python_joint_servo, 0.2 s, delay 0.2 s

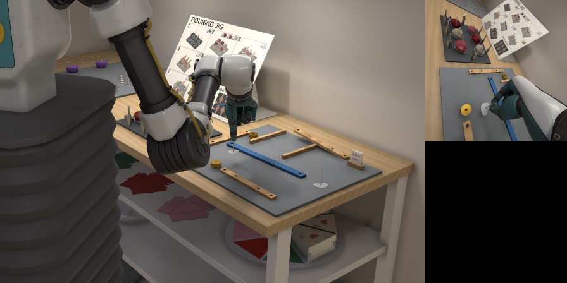R joints 2 20 107 22 -71 -2, 455 -311 892, 0 -1 -100, 99 14 0, 0, tips 15 39 125, 17 54 126, 6 44 71, -10 41 63, -22 39 57. Torso joints 438. Base. Camera -910 -623 1447, 89 24 -38, 27 -96 1
arm.servo_j([0.036, 0.354, 1.872, 0.388, -1.242, -0.037])
arm.gripper.move(0.000)
arm.move_thumb(0.015, 0.039, 0.125)
arm.move_index(0.017, 0.054, 0.126)
arm.move_middle(0.006, 0.044, 0.071)
arm.move_ring(-0.010, 0.041, 0.063)
arm.move_little(-0.022, 0.039, 0.057)
torso.move(0.438)
base.move(0.000, 0.000, 0.000)

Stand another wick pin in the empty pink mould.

arm.servo_j([0.215, 0.199, 1.757, 0.466, -1.367, -0.396])
arm.move_thumb(0.015, 0.041, 0.125)
arm.move_index(0.017, 0.051, 0.125)
arm.move_little(-0.021, 0.039, 0.058)
